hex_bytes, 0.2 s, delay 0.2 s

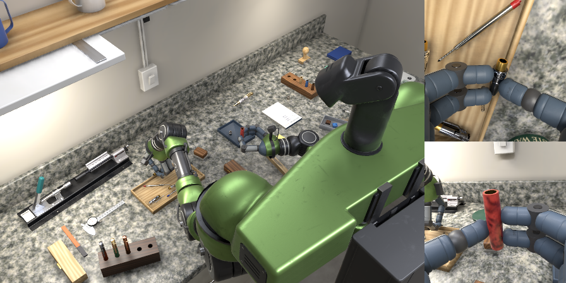R 90 1045 1113, -88 0 48, 48 0 88, 9, tips 0 -13 129, 12 13 130, -12 13 130. L -202 1179 1055, -4 100 -5, -81 -1 58, 5, tips 0 12 129, 12 -10 131, -12 -10 131. Base. Camera 1206, 0 70 72, 100 1 0

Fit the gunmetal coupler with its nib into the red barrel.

800800800800800800FFF800800800800800800800800800800800800800800800FD9800800800800800800800800800800800800
